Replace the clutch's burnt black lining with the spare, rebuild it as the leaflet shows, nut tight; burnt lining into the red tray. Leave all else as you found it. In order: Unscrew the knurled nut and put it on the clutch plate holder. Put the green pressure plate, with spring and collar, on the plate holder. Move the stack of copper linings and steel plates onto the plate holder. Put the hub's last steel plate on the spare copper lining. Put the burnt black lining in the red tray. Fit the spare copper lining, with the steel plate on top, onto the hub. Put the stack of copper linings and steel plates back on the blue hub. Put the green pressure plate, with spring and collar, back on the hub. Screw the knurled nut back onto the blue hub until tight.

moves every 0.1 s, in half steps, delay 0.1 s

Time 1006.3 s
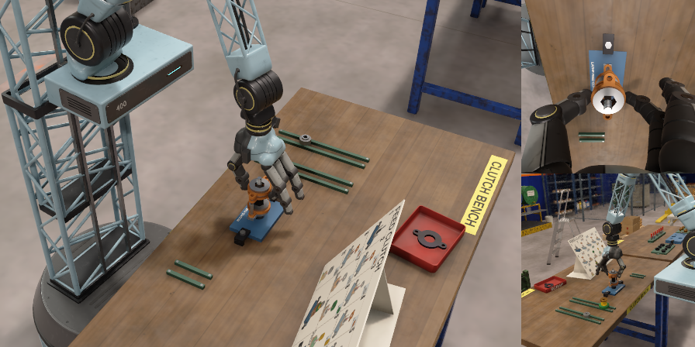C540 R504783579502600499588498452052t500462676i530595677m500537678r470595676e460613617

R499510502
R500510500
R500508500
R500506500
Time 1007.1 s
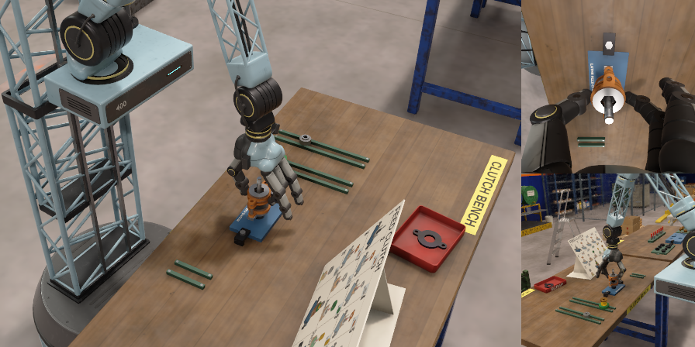C540 R504787580502600499588498452052t500462676i530595677m500537678r470595676e463615614

R500508500
R500508500
R500508500
R500508500
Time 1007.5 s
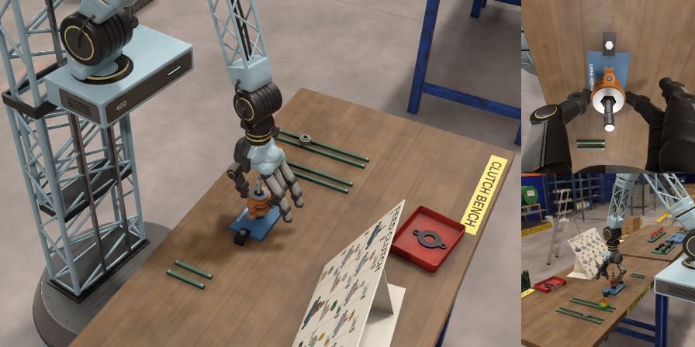C540 R504790580502600499588498452052t500462676i530595677m500537678r470595676e464617613

R500510500
R501510498
R501508498
R500498500
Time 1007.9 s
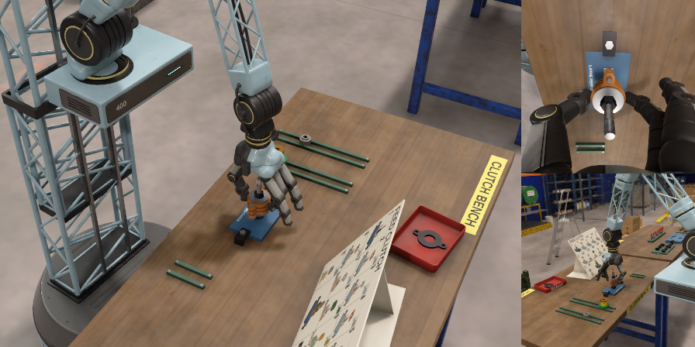C540 R504792580502600499588498452052t500461676i530595677m500536678r470595676e466618612

hold
hold
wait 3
Rt500512498m500483496
R500500500500498500500t500504499m500494499
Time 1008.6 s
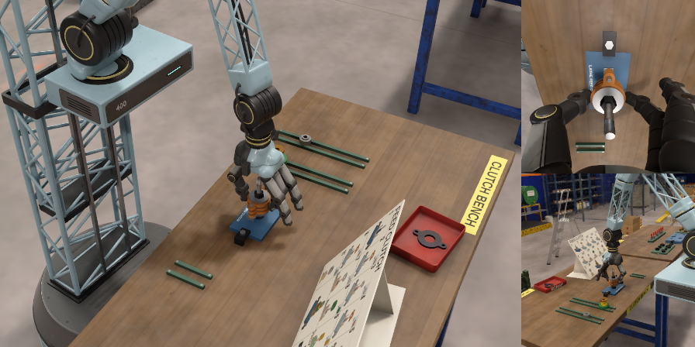C540 R504792580502600499588498452052t500461676i530595677m500536678r470595676e466618612

Rt500499500m500501500
hold
Rt500499500
R500498500m500501500
R500484500t500497500m500503500
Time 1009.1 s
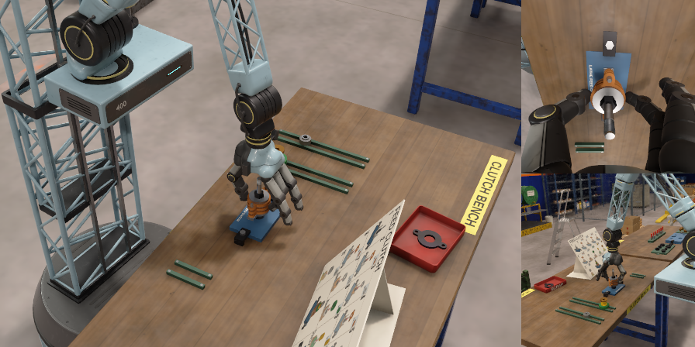C540 R504792580502600499588498453056t500459676i530595677m500538678r470595676e465618612

R500466500t500493500i500510495m500507500r500510495
R499448502t500488500i500517491m500509500r500517491
R501440510i500518489m500509500r500519489
R510454543t500494500i500514490r500515490
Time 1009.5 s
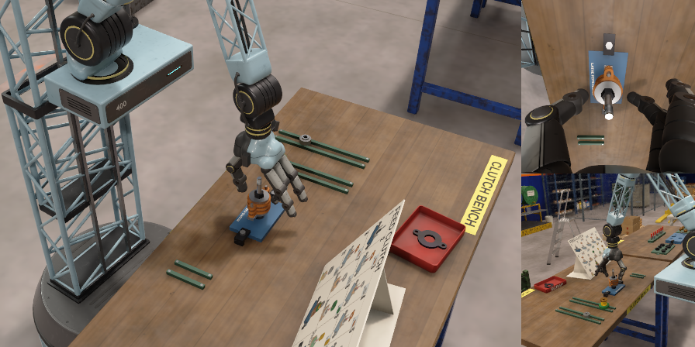C540 R504784580503600499588497453071t500451676i530607670m500546678r470608670e461614615

R520478581i500512491r500510492
R526494606i500510492r500508493
R527500616i500507494r500507494
R526500617
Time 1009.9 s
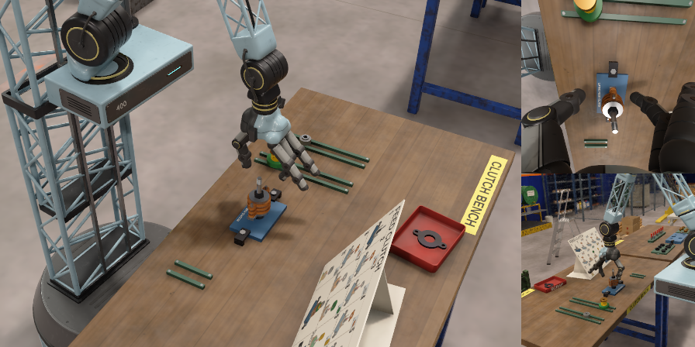C540 R508779598502600499588497453079t500448676i530622659m500550678r470621660e458609627

R526502617i500504496
R527504616
R526506610
R520522588i500505496
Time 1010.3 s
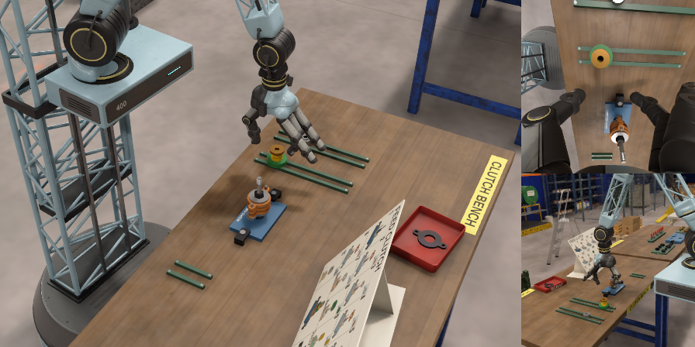C540 R514780623502600498588497453079t500448676i530622660m500550678r470625657e461609641

R513538561
R508542530i500502498
R501532510
R499516502
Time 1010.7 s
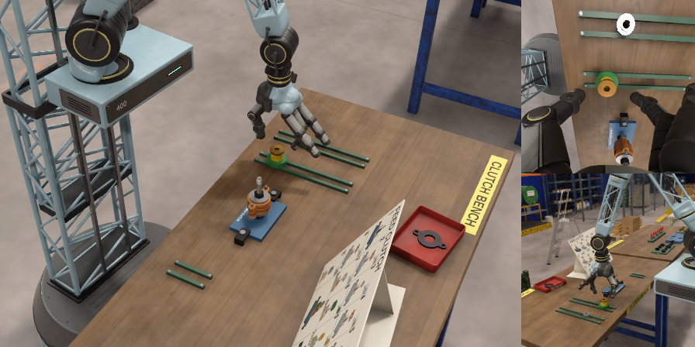C540 R516787634502600499588498453079t500448676i530625657m500550678r470625657e468612648

R498506499502500501500
hold
hold
hold
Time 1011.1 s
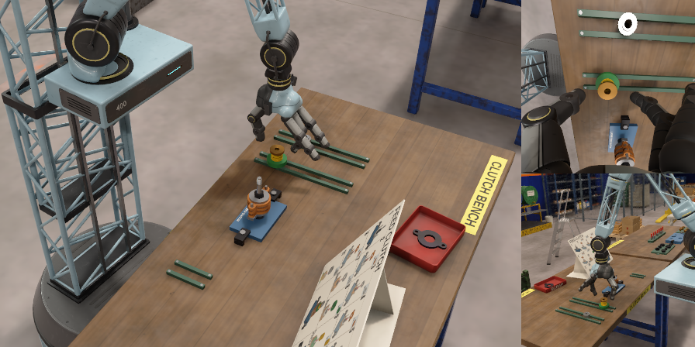C540 R516789634501600499588499453079t500448676i530625657m500550678r470625657e470614647

R500516500t500504500m500496500
R500534500t500505500m500495500
R500550500t500505500m500495500
R498556499t500505500m500495500
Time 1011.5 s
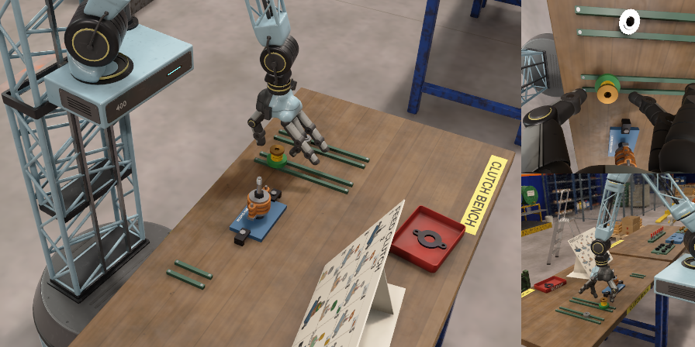C540 R516792634501600499588499453074t500450676i530625657m500547678r470625657e473616646

R498548499t500505500m500495500
R500534500t500505500m500495500
R500516500t500505500m500495500
Rt500505500m500495500
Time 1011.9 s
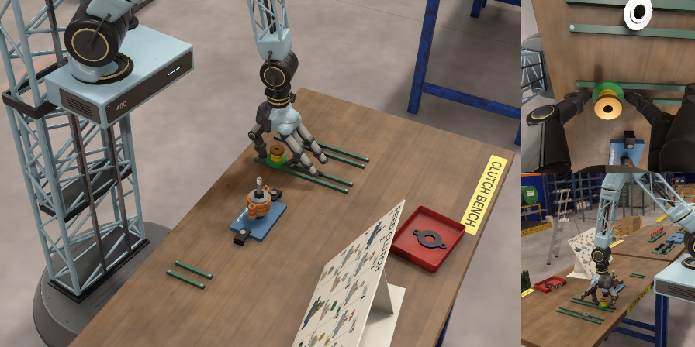C540 R516802634501600499588499453063t500455676i530625657m500542678r470625657e482623644

Rt500505500m500495500
Rt500505500m500495500
Rt500505500m500495500
Rt500505499i500498502m500492498r500499501
Rt500510498i500493506m500484496r500495504
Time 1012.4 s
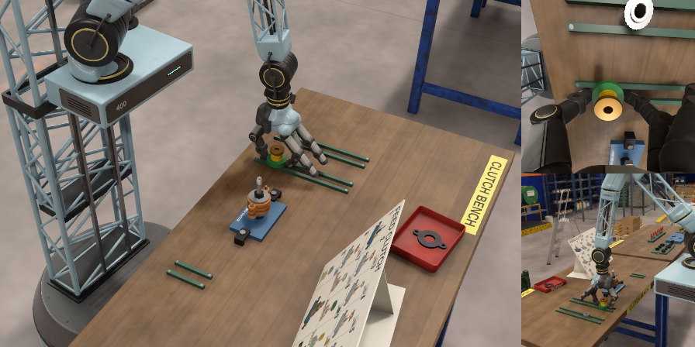C540 R516803634501600499588499453053t500461676i530625657m500537678r470625657e482623643

Rt500515496i500493506m500477493r500491507
R500490500i500492506m500478494r500492506
R500476500t500516496i500492506m500477493r500492506
R498460499i500492506m500477494r500492505
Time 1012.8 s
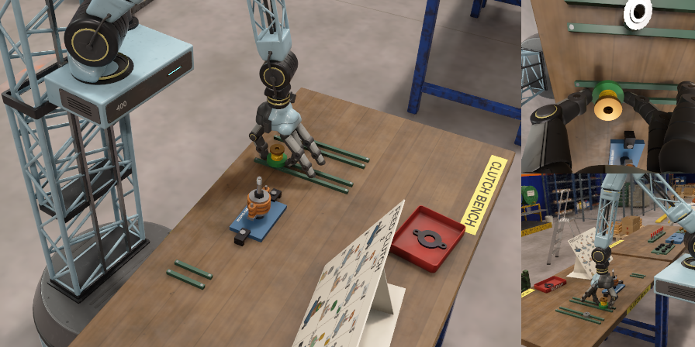C540 R516802634501600499588499453050t500462676i530616664m500535678r470616664e482623644

R498446496i500492505r500492505
R497430489i500492505r500492505
R495420476i500492505r500492505
R488418453i500492505r500492505
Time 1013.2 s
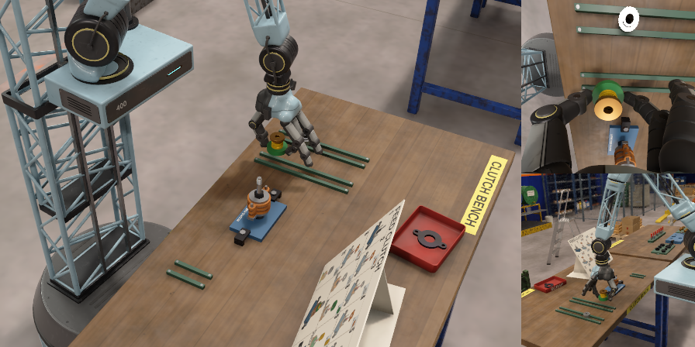C540 R516789633502600499588498453050t500462676i530606671m500535678r470606670e472615645

R484422433i500494503r500491504
R480430412
R478440399r500495502
R477446394i500497501
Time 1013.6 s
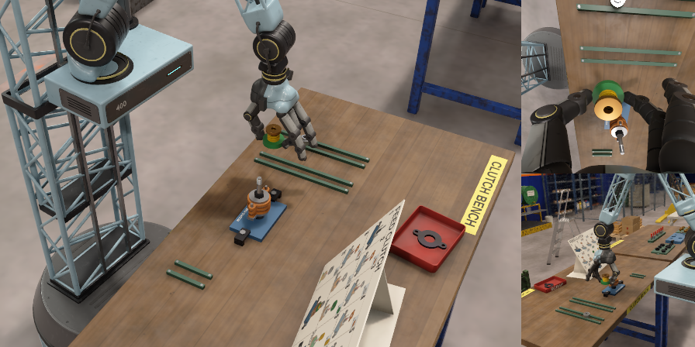C540 R512773617502600499588498453050t500462676i530599675m500535678r470596675e456606641

R476452391
R476464391i500496501
R475480392
R480496404e507508469
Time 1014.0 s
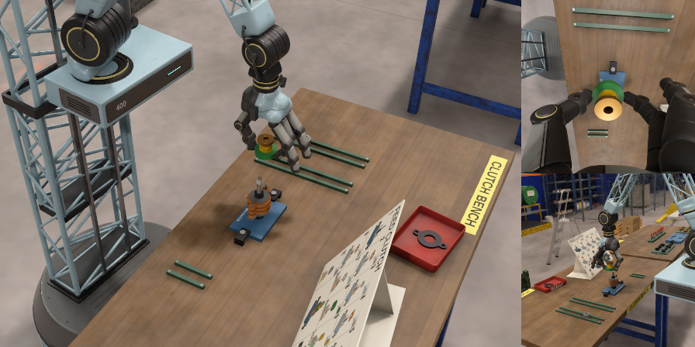C540 R507764594502600500588498453050t500462676i530595676m500535678r470595676e447603633

R484508425
R490518457
R495522481
R499514495
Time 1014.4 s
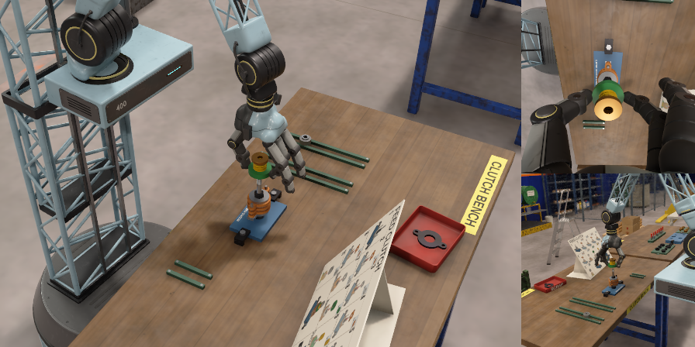C540 R504767580501600500588499453050t500462676i530594676m500535678r470595676e450606626

hold
hold
hold
hold
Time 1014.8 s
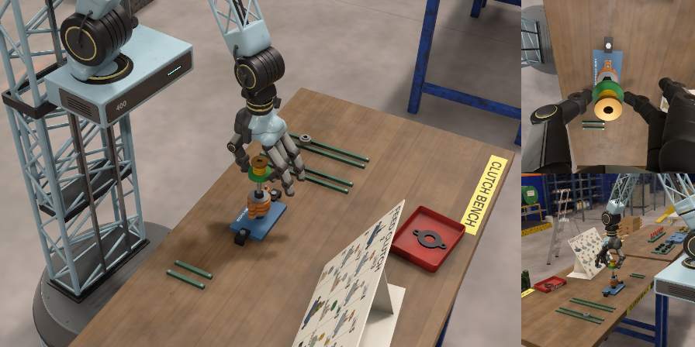C540 R504768579501600499588498453050t500462676i530594676m500535678r470595676e451606625

R499510502
R499524502
R499534502
R500538500
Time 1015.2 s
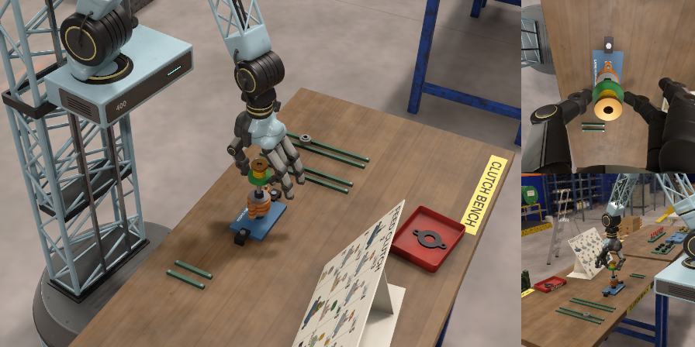C540 R504772580501600499588498453050t500462676i530594676m500535678r470595676e453607624

R499532502
R499522502
R499510502
hold
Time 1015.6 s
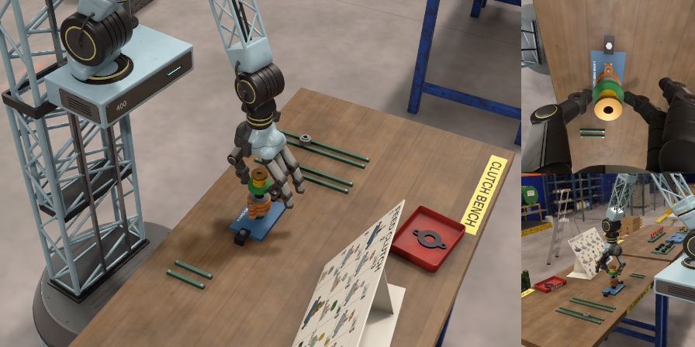C540 R504779580501600499588499453050t500462676i530594676m500535678r470595676e458611621

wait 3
R500500500
R500504500501498498500
R500506500
R500508500
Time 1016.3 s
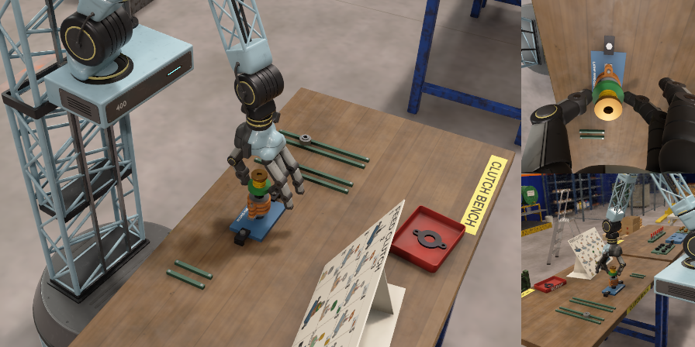C540 R504779580502600500588498453050t500462676i530594676m500535678r470595676e458611620

R502508501
R500506500
R498506499
R498508499
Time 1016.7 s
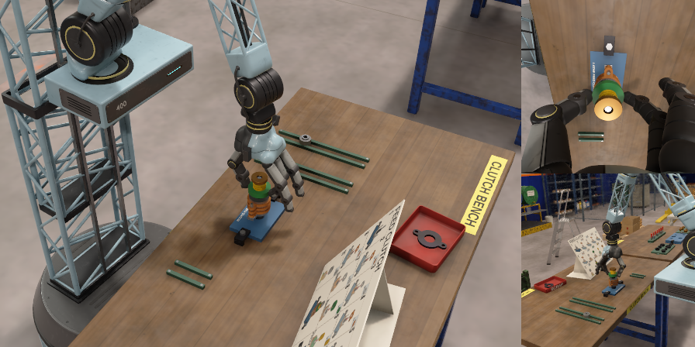C540 R504782580502600500589498454050t500462676i530594676m500535678r470595676e459612618

R500508500
R500508500
R500508500
R500508500
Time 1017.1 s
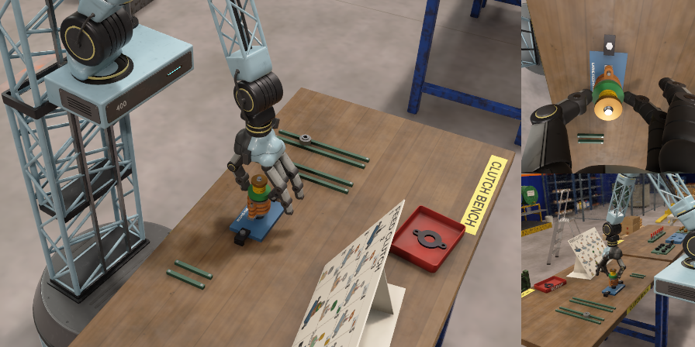C540 R504784580502600500589498454050t500462676i530594676m500535678r470595676e461613617

R500508500
R500506500
R500504500
R500498500
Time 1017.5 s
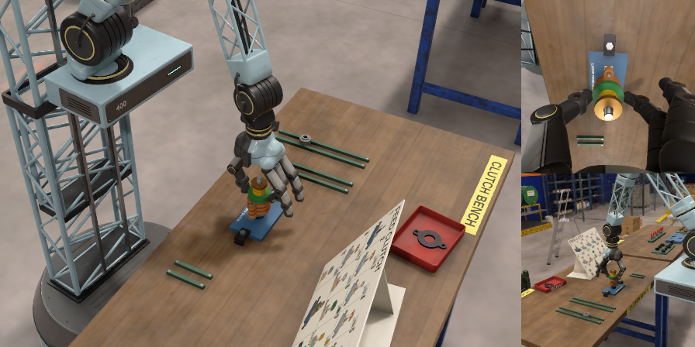C540 R504785580502600500589498454050t500462676i530594676m500535678r470595676e462614616

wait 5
R500500500t500508498m500487497
Rt500501500m500499500
Rt500499500m500501500
hold
Rt500499500
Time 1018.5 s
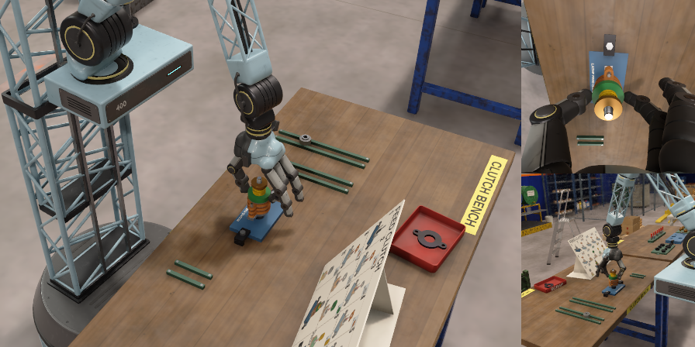C540 R504785580502600500589498454054t500460676i530594676m500537678r470595676e462614616

R500498500m500501500
R500482500t500497500i500502499m500503500r500502499
R500464500m500503500
R500446500
R499434502t500499500i500513494r500513493
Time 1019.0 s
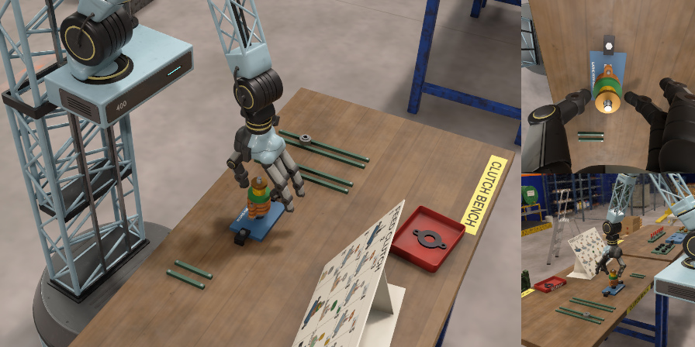C540 R504780580502600500589498454058t500458676i530595675m500540678r470596675e459612618

R501428505i500516491r500517491
R506434517500498500500i500519488r500516490
R522462553500486500500i500517488r500514490
R537492587499470502500i500513491r500512491
